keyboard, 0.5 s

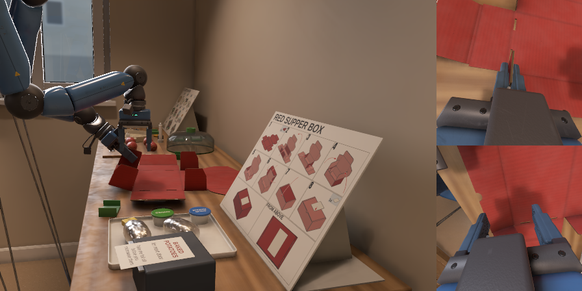R -259 242 1163, 0 100 0, 99 0 16, 74. L -298 308 1290, 72 69 11, 16 0 -99, 6. Base. Camera 359, 1 19 98, 100 -4 0

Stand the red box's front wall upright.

L> d17 r1 w2 k4 j20 x6
